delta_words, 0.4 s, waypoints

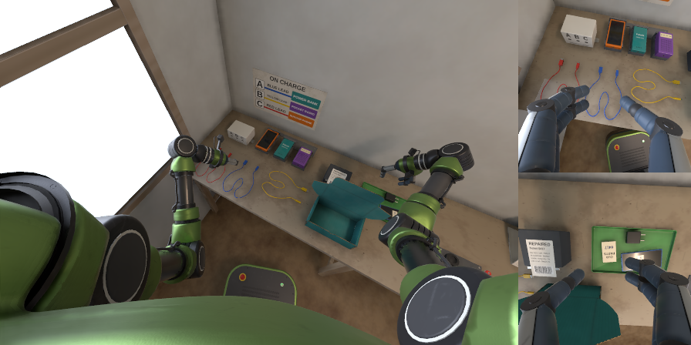R 577 734 413, 4 99 10, 93 0 -37, 57, tips 0 -38 145, 12 37 147, -12 37 147. L -134 683 481, 24 82 52, 91 0 -41, 43, tips 0 31 145, 12 -30 147, -12 -30 147. Base. Camera 951, 0 86 52, 100 0 0

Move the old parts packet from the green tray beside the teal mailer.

R down 70 open 1t500501500i500500500m500500500 L down 70 open 1t500500500i500500500m500500500 B500500500
